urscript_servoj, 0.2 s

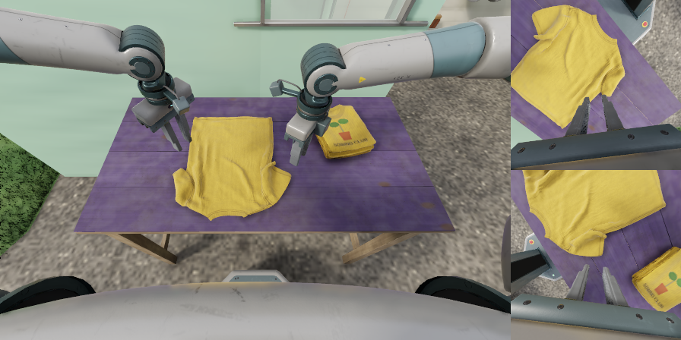R joints 94 34 -102 124 -93 80 36, 479 -120 155, 0 0 -100, 81 -58 0, 32. L joints 104 43 -112 123 89 -75 -47, 515 206 173, 5 2 -100, -81 58 -2, 28. Torso joints 740. Base. Head 0 58. Camera 125 1 651, 53 0 -85, 0 -100 0
servoj([1.6399, 0.5903, -1.7763, 2.1644, -1.6166, 1.4019, 0.6218]) # right
rq_move(192) # right
servoj([1.8114, 0.7503, -1.9502, 2.1438, 1.5502, -1.3116, -0.8242]) # left
rq_move(199) # left
set_torso([0.740])
set_base([0.000, 0.000, 0.0000])
set_head([-0.0001, 1.0107])

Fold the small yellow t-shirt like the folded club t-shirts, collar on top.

servoj([1.6106, 0.5677, -1.7844, 2.1573, -1.6573, 1.3943, 0.7837]) # right
servoj([1.7892, 0.6476, -1.9276, 2.0327, 1.5546, -1.3048, -0.9678]) # left
set_base([0.000, 0.000, 0.0005])
